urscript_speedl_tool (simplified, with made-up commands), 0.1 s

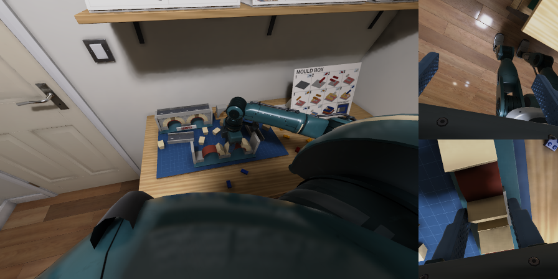R 91 507 387, -1 100 0, 19 0 -98, 45. L -390 217 31, 0 100 0, 90 0 44, 110. Base. Head -26 50. Camera 1409, 0 77 64, 100 0 0

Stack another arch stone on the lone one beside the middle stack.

right: speedl(in_tool([0.000, 0.000, 0.000, 0.00, 0.00, 0.00]), a=5)
right: rq_move(132)
left: speedl(in_tool([0.000, 0.000, 0.000, 0.00, 0.00, 0.00]), a=5)
left: rq_move(0)
set_base([0.000, 0.000, 0.00])
set_head([0.00, 0.00])
